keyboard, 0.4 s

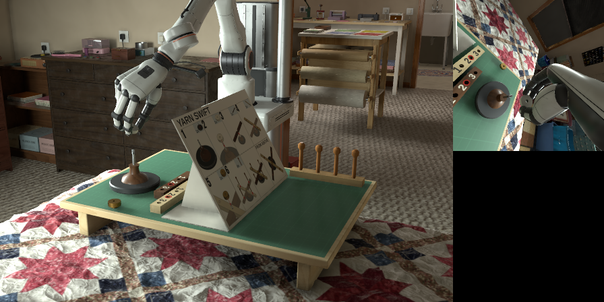R -274 397 1495, -32 92 21, -57 -1 -82, 30, tips 22 41 176, 34 92 178, 8 93 178, -14 61 80, -32 60 72. Base. Camera 1348, 0 30 95, 100 0 0

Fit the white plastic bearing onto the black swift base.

> a5 f10 w2 k6 e11 l7 x14 thumb -1 -3 1 index 0 1 0 middle 0 2 1
